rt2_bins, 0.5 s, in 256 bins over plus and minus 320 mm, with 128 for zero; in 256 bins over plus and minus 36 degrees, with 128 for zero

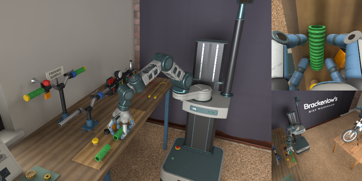R 617 -341 829, 0 -17 -99, -69 -72 12, 64, tips 0 -41 157, 42 0 158, 0 42 158, -41 0 157. Base. Camera 1513 204 1570, -81 -40 -42, -44 90 -2

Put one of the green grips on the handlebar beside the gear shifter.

0 128 128 128 128 128 128 183 128 130 128 125 128 128 128 126 128 130 128 128 128 128 128
